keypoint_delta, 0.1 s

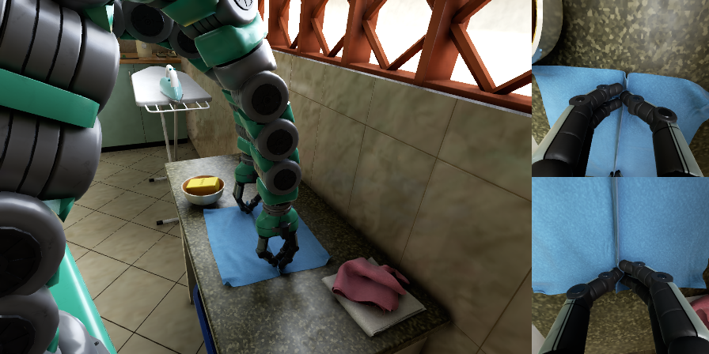R 46 493 507, 6 100 2, 93 -7 35, 0, tips 0 -6 146, 12 6 147, -12 6 148. L -33 494 721, -6 100 -2, 93 7 36, 0, tips 0 8 145, 12 -5 147, -12 -4 147. Camera 511, 2 48 88, 100 -4 0

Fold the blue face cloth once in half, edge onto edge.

R501504500495500499503499502t500512494i500490495m500489495 L499504500499501500499501500t500489495i500511495m500509495
